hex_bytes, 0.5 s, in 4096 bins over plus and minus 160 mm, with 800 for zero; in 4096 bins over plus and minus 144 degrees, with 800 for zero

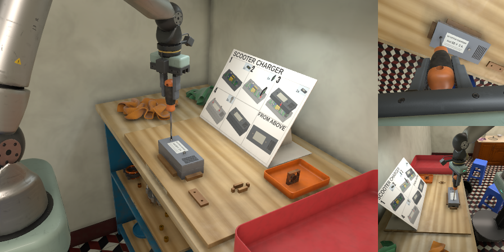R -55 362 928, 0 100 1, 83 0 -56, 32. Camera 1391, 0 45 89, 100 -1 0

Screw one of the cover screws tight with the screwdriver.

81280378B7FC7FD66ACD2
